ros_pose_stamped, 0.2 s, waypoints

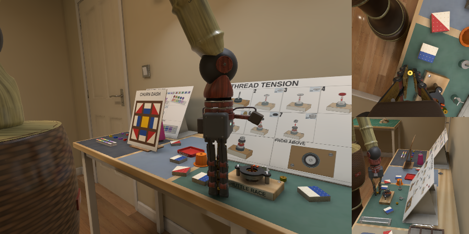R 519 -119 19, -1 0 -100, 70 72 -1, 13. Base. Camera 271 -515 251, 34 93 -13, 93 -35 -5
pose: {position: {x: 0.5186, y: -0.1187, z: 0.0194}, orientation: {x: -0.377, y: -0.926, z: 0.001, w: 0.005}}
gripper: {position: 0.0130}
base: {forward: 0.0000, left: 0.0000, turn_left: 0.000}

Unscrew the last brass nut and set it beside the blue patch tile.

pose: {position: {x: 0.5191, y: -0.1183, z: 0.0183}, orientation: {x: -0.376, y: -0.927, z: 0.001, w: 0.005}}
gripper: {position: 0.0280}
base: {forward: 0.0002, left: 0.0001, turn_left: 0.000}
